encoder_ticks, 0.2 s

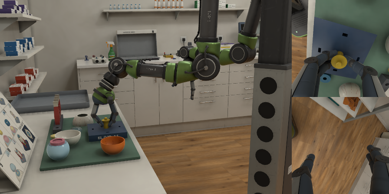R joints 0 7 88 0 -110 0, 538 -221 59, 42 0 -91, 91 0 42, 126, tips 0 -75 146, 12 74 147, -12 74 147. L joints 33 -6 101 -24 -63 -141, 397 474 60, 0 0 -100, 38 92 0, 11, tips 0 14 144, 12 -15 146, -12 -13 146. Torso joints 788. Base. Camera -560 1181 448, 69 -68 -23, -71 -71 -2
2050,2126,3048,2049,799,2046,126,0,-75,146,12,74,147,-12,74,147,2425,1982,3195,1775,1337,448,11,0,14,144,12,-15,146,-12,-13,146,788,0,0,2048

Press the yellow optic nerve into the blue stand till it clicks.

2051,2124,3048,2049,801,2045,126,0,-75,146,12,74,147,-12,74,147,2425,1979,3198,1773,1339,448,0,0,1,138,12,-4,142,-12,-4,142,789,0,0,2048
